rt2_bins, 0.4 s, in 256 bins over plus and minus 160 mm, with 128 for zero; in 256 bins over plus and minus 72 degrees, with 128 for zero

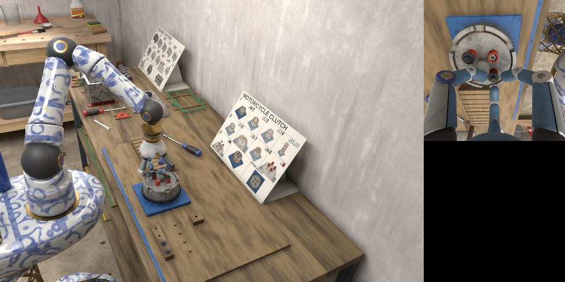R 396 -37 115, 0 0 -100, -78 62 0, 26, tips 0 -22 133, 18 10 133, -18 11 133. Base. Camera -36 -923 919, 51 66 -56, 82 -57 7

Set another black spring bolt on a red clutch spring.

0 116 95 145 128 128 160 207 128 128 128 128 128 128 128 128 128 128 128 128
